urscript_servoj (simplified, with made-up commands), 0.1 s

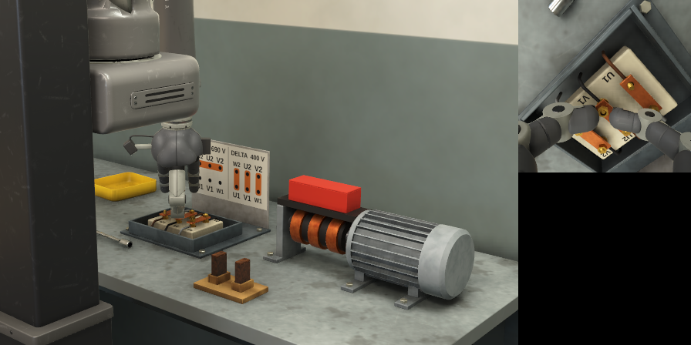R joints -32 56 1 114 -8 10 -8, 445 254 55, 3 2 -100, 72 69 3, 9, tips 0 -18 158, 30 125 157, 0 15 160, -30 124 157. Torso joints 941. Base. Camera -714 -910 573, 74 62 -26, 64 -77 1
servoj([-0.5603, 0.9738, 0.0226, 1.9875, -0.1418, 0.1692, -0.1326])
rq_move(240)
set_thumb([0.000, -0.018, 0.158])
set_index([0.030, 0.125, 0.157])
set_middle([0.000, 0.015, 0.160])
set_ring([-0.030, 0.124, 0.157])
set_torso([0.941])
set_base([0.000, 0.000, 0.0000])

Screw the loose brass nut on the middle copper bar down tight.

servoj([-0.4905, 0.9782, 0.0875, 1.9837, -0.3769, 0.1873, -0.4147])
rq_move(239)
set_ring([-0.030, 0.125, 0.157])
set_base([0.000, 0.000, -0.0002])
